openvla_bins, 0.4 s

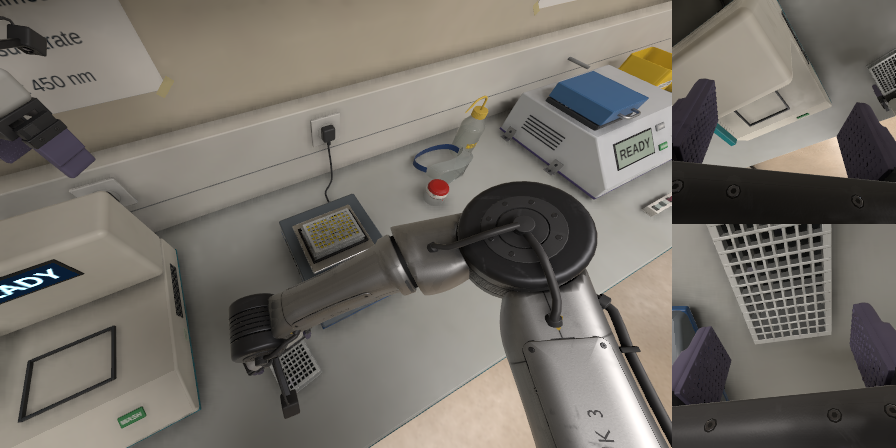R -108 238 496, 1 55 84, -81 49 -32, 94. L -388 -92 337, 0 55 84, 96 22 -15, 94. Base. Camera 611, 0 -55 -84

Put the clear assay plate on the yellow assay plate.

129 131 129 128 129 129 255 128 128 128 128 128 128 255 128 128 128
